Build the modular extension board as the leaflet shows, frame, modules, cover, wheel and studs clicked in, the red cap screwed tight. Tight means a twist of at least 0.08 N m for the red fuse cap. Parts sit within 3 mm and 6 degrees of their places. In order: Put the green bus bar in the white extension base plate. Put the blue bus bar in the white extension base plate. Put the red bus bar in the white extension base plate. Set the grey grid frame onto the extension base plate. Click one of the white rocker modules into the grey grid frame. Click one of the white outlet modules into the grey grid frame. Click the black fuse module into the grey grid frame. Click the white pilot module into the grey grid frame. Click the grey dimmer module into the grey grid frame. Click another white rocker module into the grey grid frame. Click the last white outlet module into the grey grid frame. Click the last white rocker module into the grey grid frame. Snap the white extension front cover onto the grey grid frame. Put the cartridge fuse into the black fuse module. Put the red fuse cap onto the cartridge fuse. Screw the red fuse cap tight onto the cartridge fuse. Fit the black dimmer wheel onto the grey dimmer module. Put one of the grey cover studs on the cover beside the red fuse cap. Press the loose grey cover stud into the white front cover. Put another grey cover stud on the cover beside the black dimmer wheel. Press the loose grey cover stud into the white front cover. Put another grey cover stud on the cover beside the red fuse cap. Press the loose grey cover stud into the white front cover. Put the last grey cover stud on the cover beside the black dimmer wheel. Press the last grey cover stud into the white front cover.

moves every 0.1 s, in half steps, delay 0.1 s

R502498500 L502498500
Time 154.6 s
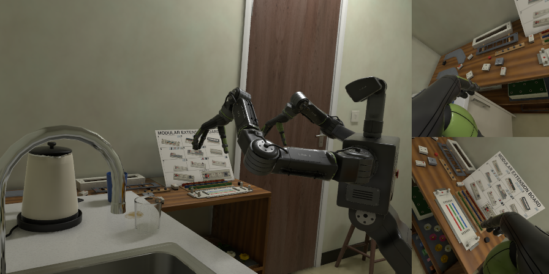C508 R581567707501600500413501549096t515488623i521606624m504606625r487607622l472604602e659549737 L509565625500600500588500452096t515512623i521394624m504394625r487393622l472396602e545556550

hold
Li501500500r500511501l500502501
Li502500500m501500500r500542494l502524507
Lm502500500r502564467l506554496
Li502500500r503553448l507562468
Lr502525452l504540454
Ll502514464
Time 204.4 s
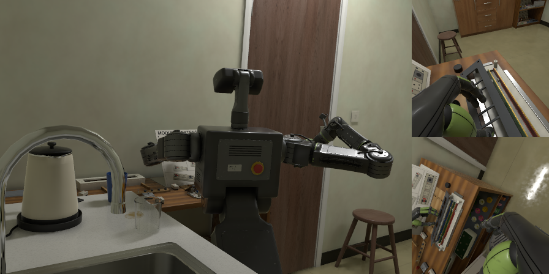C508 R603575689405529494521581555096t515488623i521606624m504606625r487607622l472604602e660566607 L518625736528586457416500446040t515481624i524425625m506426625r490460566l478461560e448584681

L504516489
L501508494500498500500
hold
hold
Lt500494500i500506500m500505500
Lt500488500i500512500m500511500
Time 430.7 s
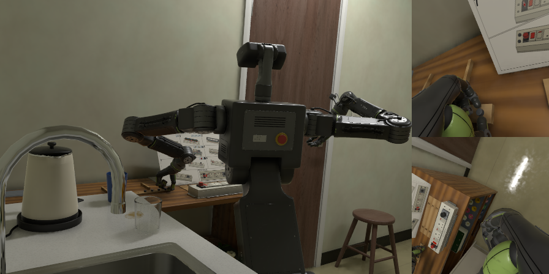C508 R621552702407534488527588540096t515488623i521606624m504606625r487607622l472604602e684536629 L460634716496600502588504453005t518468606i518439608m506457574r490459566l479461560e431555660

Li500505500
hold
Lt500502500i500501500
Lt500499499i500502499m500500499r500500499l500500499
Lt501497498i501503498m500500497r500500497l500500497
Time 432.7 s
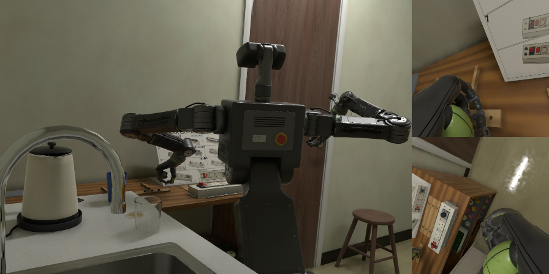C508 R621552703407534488527588539096t515488623i521606624m504606625r487607622l472604602e684537629 L460624716496600502588504453001t517465606i519443608m507456563r490457556l478458551e429551658

L550440485500516500500
L587470476500526500500
L608490470500532500500
L608500470498532500500e538520560
L595520472498528500500e539524558
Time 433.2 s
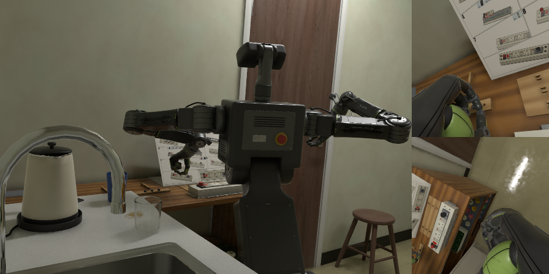C508 R621552703407534488527588540096t515488623i521606624m504606625r487607622l472604602e684537629 L480613711497600503577504437001t517465606i519443608m507456563r490457556l478458551e431548664

L575536478500524498500e541532545
L544544488500514498500
L515540495
L500524498
L498508498
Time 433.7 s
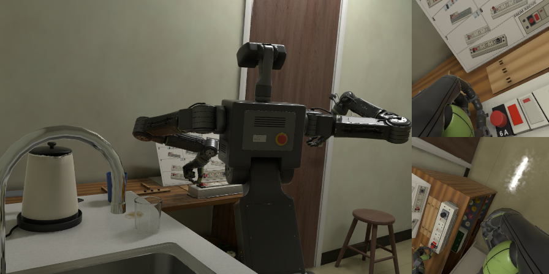C508 R621552703407534488527588539096t515488623i521606624m504606625r487607622l472604602e684537629 L493623707497600502568504426001t517465606i519443608m507456563r490457556l478458551e439556674

hold
hold
L498500500502500500500
L498502502
L498508500502500502500
L498510498
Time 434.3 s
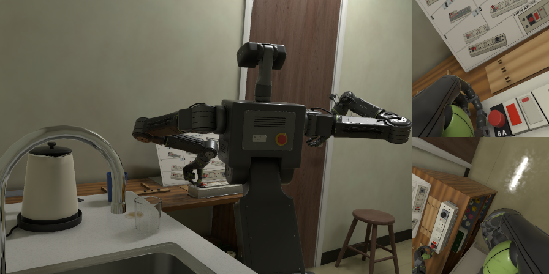C508 R621552703407534488527588539096t515488623i521606624m504606625r487607622l472604602e684537629 L493624707497600503568504426001t517465606i519443608m507456563r490457556l478458551e440557673

L498508498
hold
hold
hold
Lt501498499i500503498
Lt500501500i500501500
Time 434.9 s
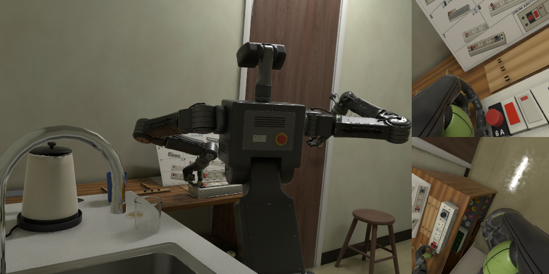C508 R621552703407534488527588539096t515488623i521606624m504606625r487607622l472604602e684537629 L493625707497600504567505426001t517465606i519443608m507456563r490457556l478458551e440558673

Lt500502500i500498500
Lt500504500i500495500
Lt499506500i499492499m500501503r500501502l500501501
Lm500501506r500503503l501503503
Lt500501501m500500507r500502506l500501504
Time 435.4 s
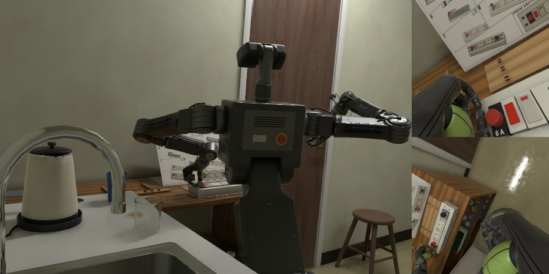C508 R621552703407534488527588539096t515488623i521606624m504606625r487607622l472604602e684537629 L493625707497600504567505426007t518469606i518439608m507456563r490457556l478458551e440558673

Li500499500m500500506r500501504l501501503
L498494498m500500506r500500503l500499504
L498484498r500499504l501501505
L495480505498500498500
L488488514495500497500r500500502
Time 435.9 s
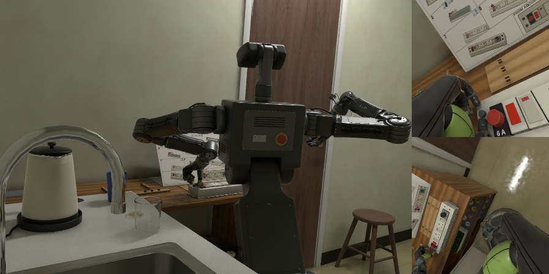C508 R621552703407534488527588539096t515488623i521606624m504606625r487607622l472604602e684537629 L493624707497600504567505426010t518471607i518435607m507457573r490459562l478460557e440557673

L485496517495500495500r500501502
L488500512495500495500
L491502508
L496504503e501492504
L500508500e503500504
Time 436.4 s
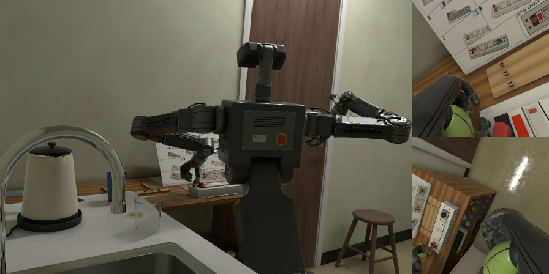C508 R621552703407534488527588539096t515488623i521606624m504606625r487607622l472604602e684537629 L491623711500600500568500426009t518470607i518435607m507457574r490460566l479461559e437555671

L500512500e502506502
L498514498
L498518498
L496518499
L496516499t501502503
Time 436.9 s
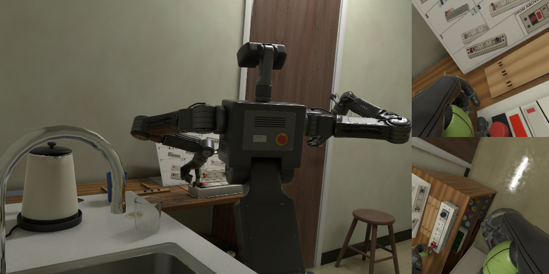C508 R621552702407534488527588540096t515488623i521606624m504606625r487607622l472604602e684537629 L491624711500600500567500426008t517469604i518435607m507457574r490460566l479461559e438555672

hold
hold
L494504499t502504504
L494490499
L494472499t501504504
L486456499500496500500t500502502
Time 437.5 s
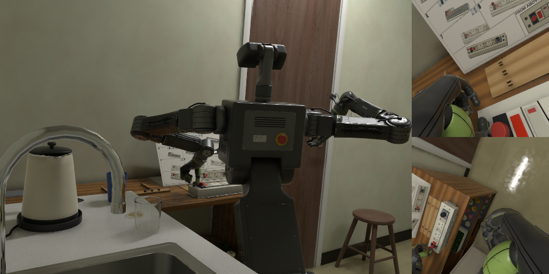C508 R621552702407534488527588540096t515488623i521606624m504606625r487607622l472604602e684537629 L491624711500600500568500426010t518471607i518435607m507457574r490460566l479461559e437555671

L453458499502488502500t499499499e472468471
L416472499502478502500e462468448
L394486499502472502500t499498498e457472433
L388494500502472502500
L388502500500472502500
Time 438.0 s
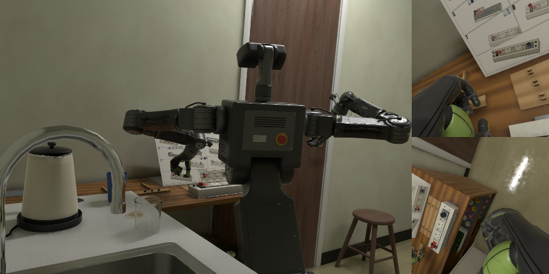C508 R621552703407534488527588539096t515488623i521606624m504606625r487607622l472604602e684537629 L475616711499600501577501437011t517472607i518435607m507457574r490460566l479461559e430547661

L394510501501472504500
L425534500500480502500
L459556499502490502500
L484556501502496502500e506516509
L496542501
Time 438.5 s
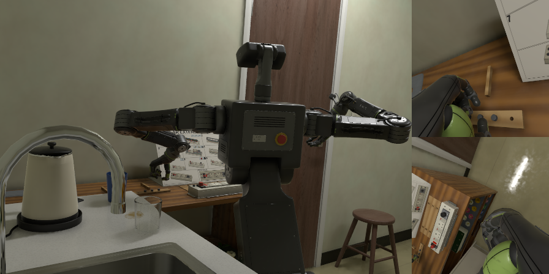C508 R621552702407534488527588540096t515488623i521606624m504606625r487607622l472604602e684537629 L453623711497600501588503453010t517471606i518435607m507457574r490460566l479461559e425548649

L500520500
hold
L500500500
hold
L500502500
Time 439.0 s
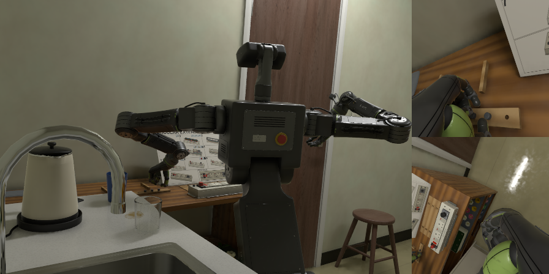C508 R621552703407534488527588540096t515488623i521606624m504606625r487607622l472604602e684536629 L452629711497600502588504454010t517471606i518435607m507457574r490460566l479461559e426550651

L500512500
L500524500
L500528500498498500500
L500522500
L500512500500500500500
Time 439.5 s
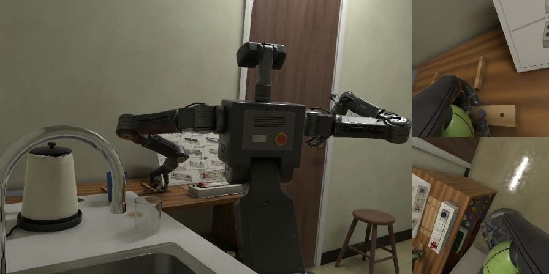C508 R621552703407534488527588540096t515488623i521606624m504606625r487607622l472604602e684536629 L452634711497600501589504454010t517471606i518435607m507457574r490460566l479461559e427552652

L500504498
hold
hold
Lt501497501i500504500
hold
Li500504501
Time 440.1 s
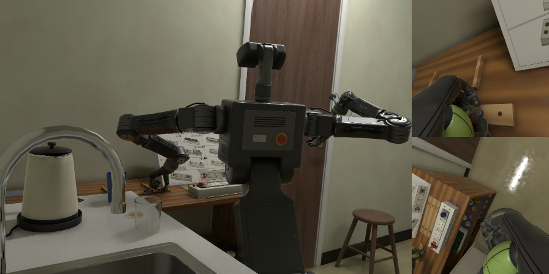C508 R621552702407534488527588540096t515488623i521606624m504606625r487607622l472604602e684536629 L453634711497600501589504454008t517470606i518437607m507457574r490460566l479461559e427552653

Lt500497501i500504501
Li500505500
Lt500497500i501505500
Lt500503500i501505500
Lt500501500i500501500
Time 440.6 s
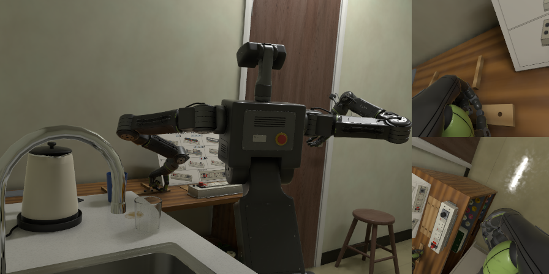C508 R621552702407534488527588540096t515488623i521606624m504606625r487607622l472604602e684536629 L453634711497600502589504454002t517466606i518442608m507457574r490460566l479461559e427552653

Lt500498499i500502499m500500499r500500499l500500499
Lt501494498i501503498m500500497r500500497l500500497
Li501504498l501500497
Lt501494498i501506498m500500497r500500497
Lm500500497r500500497l501499497
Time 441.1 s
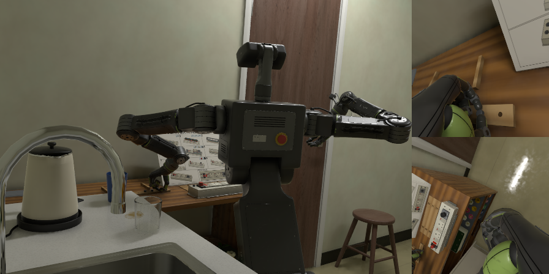C508 R621552702407534488527588540096t515488623i521606624m504606625r487607622l472604602e684536629 L452634711496600502589504454001t518466605i519443607m507457571r490460563l479461557e427552653

Lm500500497
Li501506497m500500497r500500497
Lm500500497r500500497l500500498
hold
L500502498m500500497r500499497l500500498
L500492498
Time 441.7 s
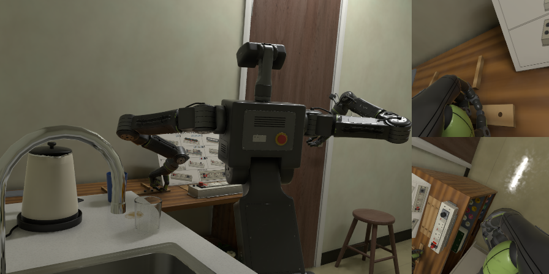C508 R621552702407534488527588540096t515488623i521606624m504606625r487607622l472604602e684536629 L452634711496600502589504454001t518466606i519443608m507456566r491460559l479460553e427552653

L500476498
L500450498m500499498r499499499l500499499
L502430500
L513418504500502500500e493464497
L532418510500506500500r500498499l500499499
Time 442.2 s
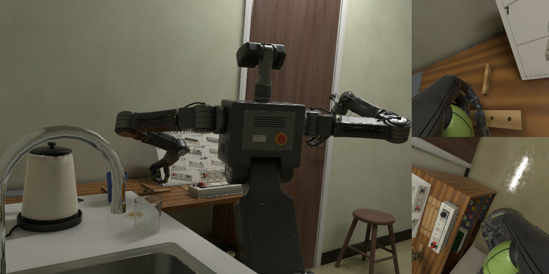C508 R621552703407534488527588540096t515488623i521606624m504606625r487607622l472604602e684536629 L453623711497600502589504454001t518466606i519443608m507455563r490459557l479459551e425549650

L567446522500514500500
L600480534500520500500
L618498541498524500500e551516598
L620500543500524500500e561514598
L618498541500522500500e566508593
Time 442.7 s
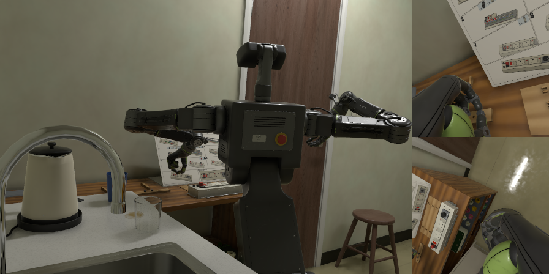C508 R621552703407534488527588539096t515488623i521606624m504606625r487607622l472604602e684537629 L476614719497600502580504440001t518466606i519443608m507455563r490457556l478458551e432547665

L617498539500522498500
L617498539500524498500
L617498537502524500500e582512570
L617498537502524500500e587506565
L615498540502524500500e590506556
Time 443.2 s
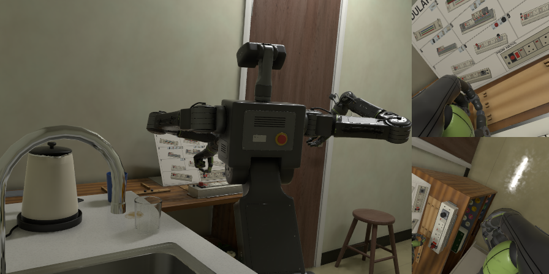C508 R621552703407534488527588539096t515488623i521606624m504606625r487607622l472604602e684537629 L508614731497600503566504425001t518466606i519443608m507455563r490457556l478458551e452550687

L615498540500522498500e590504548
L617498537500522498500e593504542
L617498537502524500500e594500535
L615500538502524500500
L604512534502522500500
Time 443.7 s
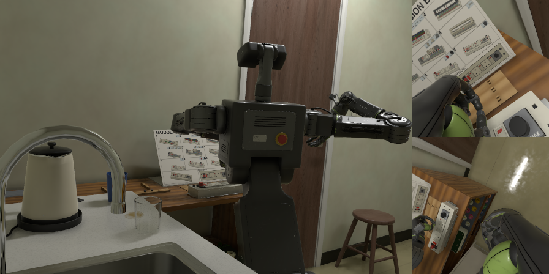C508 R621552703407534488527588539096t515488623i521606624m504606625r487607622l472604602e684536629 L540614742498600503548504412001t518466606i519443608m507455563r490457556l478458551e477551700

L587528529502518498500e572542503
L550542515502510498500e545560492
L515544505e517560485
L496528499
hold
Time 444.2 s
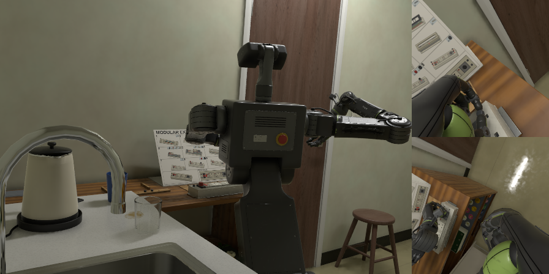C508 R621552703407534488527588539096t515488623i521606624m504606625r487607622l472604602e684537629 L555623747498600503539503408001t518466606i519443608m507455563r490457556l478458551e493561701

hold
hold
L500500500500500502500
L502502500e509514496
L502508498e509524492
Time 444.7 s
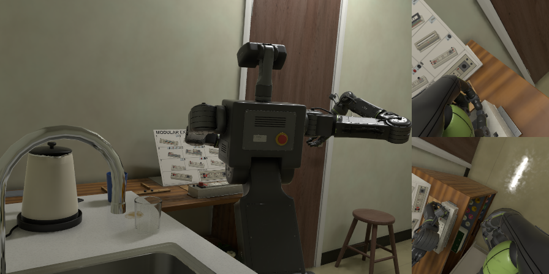C508 R621552703407534488527588539096t515488623i521606624m504606625r487607622l472604602e684536629 L555623748498600504539504408001t518466606i519443608m507455563r490457556l478458551e493563700

L499514496e506524491
L498508498e505514495
hold
hold
hold
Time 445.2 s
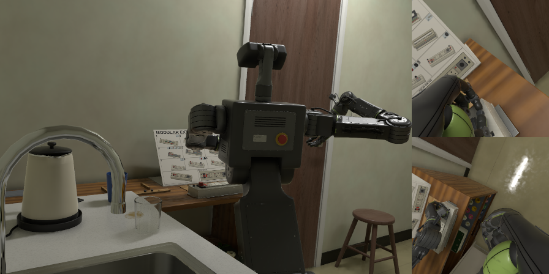C508 R621552703407534488527588539096t515488623i521606624m504606625r487607622l472604602e684537629 L555626747498600503539504408001t518466606i519443608m507455563r490457556l478458551e494567699

Lt501496498i501505497
Lt500499499i500502499
Lt500501500i500499500
Lt500504500i500497500
Lt500506501i500495500
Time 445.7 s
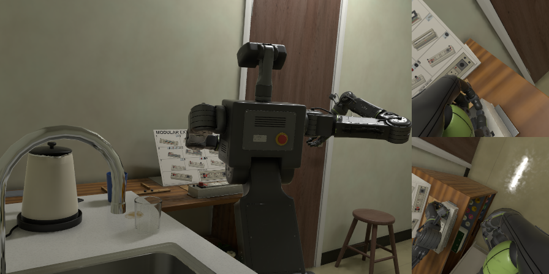C508 R621552703407534488527588539096t515488623i521606624m504606625r487607622l472604602e684536629 L555626747498600503539504408002t518466606i519442608m507455563r490457556l478458551e494567699

Lt500507502i499492500m500501505r500502504l500502504
Lt500502500i499494500m500502507r500501504l500501503
Li499497500m500502508r500502507l501502506
L498496498t500498499m500500506l501501503
L498488498m500499504r500500504l500500502
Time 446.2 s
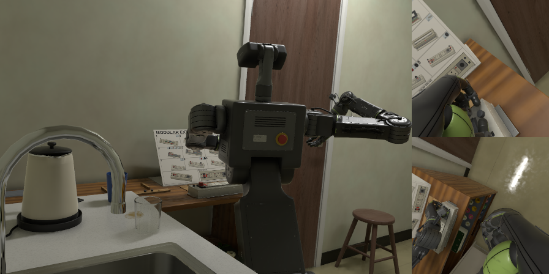C508 R621552703407534488527588539096t515488623i521606624m504606625r487607622l472604602e684536629 L555626747498600504539504408010t518471606i518435608m507458570r490459561l479460555e494567699

L498478500m500499503r500500502l500500502e502502500
L496482509498500498500r500500502l500501502e499508496
L491492518495500497500l501501503e501510496
L491498518495500497500r500500502
L494502511
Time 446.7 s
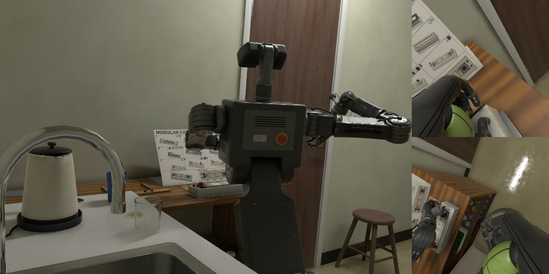C508 R621552703407534488527588539096t515488623i521606624m504606625r487607622l472604602e684536629 L554623750499600501539502408009t518471606i518435608m507457574r490459565l479461559e493568698

L497504505498500498500
L498506498r500501500
L500508498
L498512498
L498514498
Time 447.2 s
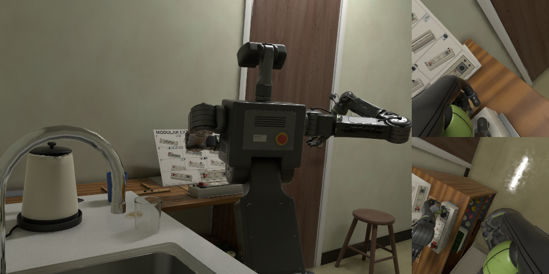C508 R621552703407534488527588539096t515488623i521606624m504606625r487607622l472604602e684536629 L554624751500600500538500408009t517470606i518435608m507457574r490460566l479461559e493569698

L496518499
hold
Lt501502503
hold
Lt502503504
Lt502503505
L496502501
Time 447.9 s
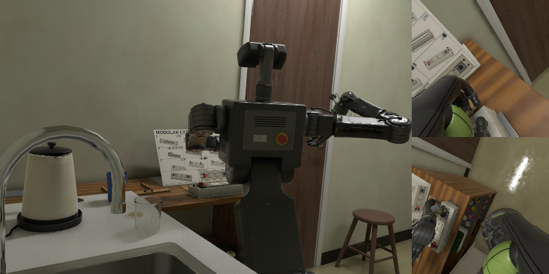C508 R621552702407534488527588540096t515488623i521606624m504606625r487607622l472604602e684536629 L554625751500600500538500408008t517469604i518435608m507457574r490460566l479461559e493569698

L496490501t502504505
L496474501
L498454498
L497434496t500499499
L499428496t499498498e499462514
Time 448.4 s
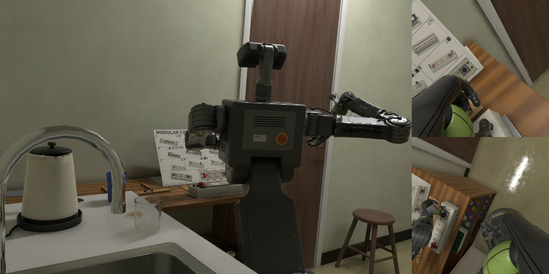C508 R621552703407534488527588539096t515488623i521606624m504606625r487607622l472604602e684536629 L554620752500600500539500408012t519473609i518435608m507457574r490460566l479461559e492567699

L500442498e501460514
L500462498t499499498e502470510
L500482498e503484506
L498494498
hold
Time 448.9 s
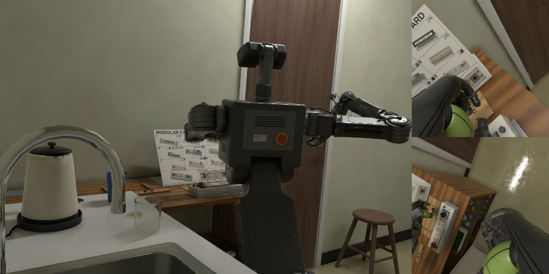C508 R621552703407534488527588539096t515488623i521606624m504606625r487607622l472604602e684536629 L554607751500600500539500408010t518471606i518435608m507457574r490460566l479461559e492560701

hold
hold
L492498499502498502500
L478498500502496502500
L458500504502492502500e476490500
L436502506503488504500e461482499
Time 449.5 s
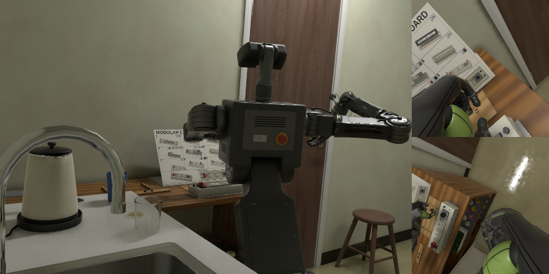C508 R621552703407534488527588539096t515488623i521606624m504606625r487607622l472604602e684536629 L551608752499600501540501409010t517471606i518435608m507457574r490460566l479461559e490560701

L414500506503484506500e446476496
L393500504503480506500e433474490
L376500501503478506500e422468484
L362498493503474507500e416466477
L352496483503470507500e413462469
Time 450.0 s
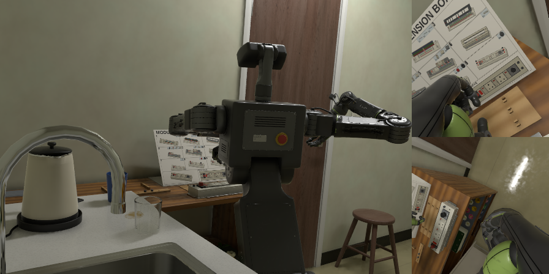C508 R621552703407534488527588539096t515488623i521606624m504606625r487607622l472604602e684536629 L524608753494600503555506417010t517471606i518435608m507457574r490460566l479461559e474553699

L344494472503466506500e407458458
L342492460503464504500e407458448
L343492446503462504500e409460438
L351492434502462502500e416458432
L362494424500460500500e421462425
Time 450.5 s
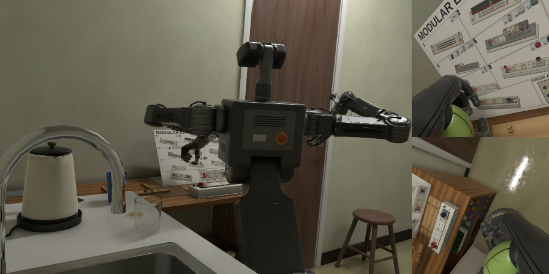C508 R621552703407534488527588539096t515488623i521606624m504606625r487607622l472604602e684536629 L482607743489599504579511439010t517471606i518435608m507457574r490460566l479461559e449543686

L376496415500460498500e430472421
L392494414501462496500
L411498413499466494500
L428502418499468494500
L446500427501472494500
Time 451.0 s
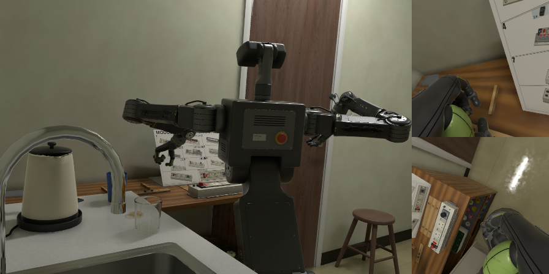C508 R621552703407534488527588540096t515488623i521606624m504606625r487607622l472604602e684536629 L454606720492600501595508470010t517471606i518435608m507457574r490460566l479461559e430537664

L460502436501478494500
L472502450499482496500
L481502465500486498500
L490500481
hold
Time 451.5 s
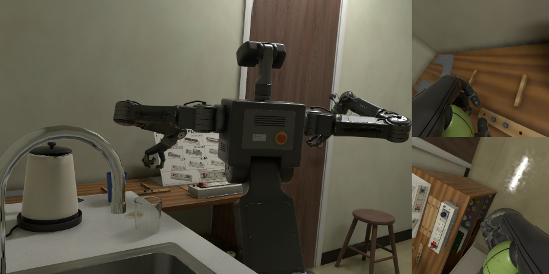C508 R621552702407534488527588540096t515488623i521606624m504606625r487607622l472604602e684536629 L445607706496600501599504487010t517471606i518435608m507457574r490460566l479461559e424538649

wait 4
L500500500
hold
hold
L500504498
L500522498500500498500
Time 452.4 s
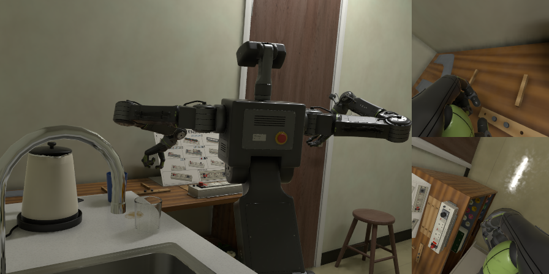C508 R621552703407534488527588540096t515488623i521606624m504606625r487607622l472604602e684536629 L445607706496600501599504487010t517471606i518435608m507457574r490460566l479461559e424538649

L500544498
L500570498
L500586500500498500500
L500576500
L500554500500500500500e507514517
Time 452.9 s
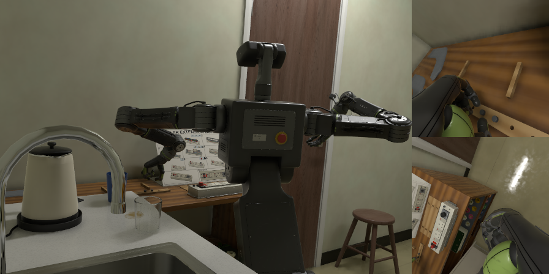C508 R621552703407534488527588540096t515488623i521606624m504606625r487607622l472604602e684536629 L445624706497600500599503488010t517471606i518435608m507457574r490460566l479461559e425544651

L500526498e504504509
hold
hold
hold
L500514500
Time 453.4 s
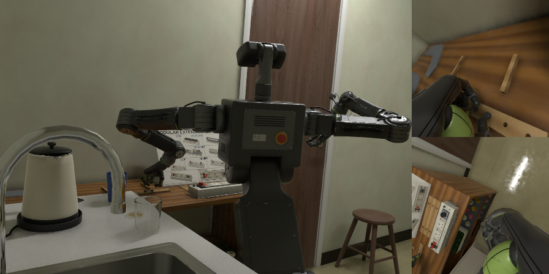C508 R621552703407534488527588539096t515488623i521606624m504606625r487607622l472604602e684536629 L445629706497600500599503487010t517471606i518435608m507457574r490460566l479461559e426546654

L500528502
L500528500
L498520500
L500512498
hold
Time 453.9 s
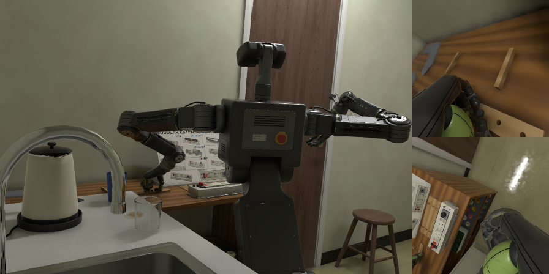C508 R621552703407534488527588540096t515488623i521606624m504606625r487607622l472604602e684536629 L445634706496600500599504487010t517471606i518435608m507457574r490460566l479461559e427549655

L500502498
Lt500501501
Lt500496501i500505500
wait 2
Lt500497500i500505500
Li500505500
